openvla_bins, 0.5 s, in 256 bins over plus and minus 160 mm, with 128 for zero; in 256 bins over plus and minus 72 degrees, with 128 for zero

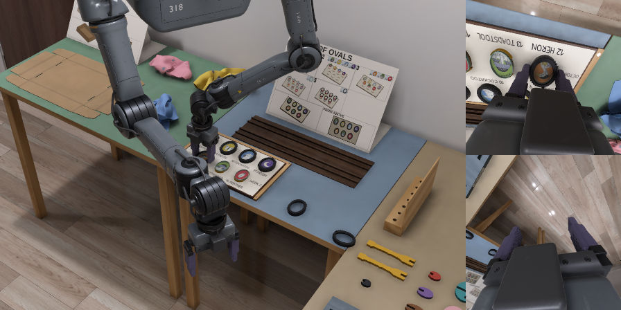R -48 247 1458, 0 77 63, -90 27 -33, 94. L -99 1 2104, 0 77 64, -83 -36 44, 53. Base. Camera 1361, 0 -77 -63

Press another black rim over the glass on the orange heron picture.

128 128 128 128 128 128 255 128 133 132 128 128 128 114 128 128 128
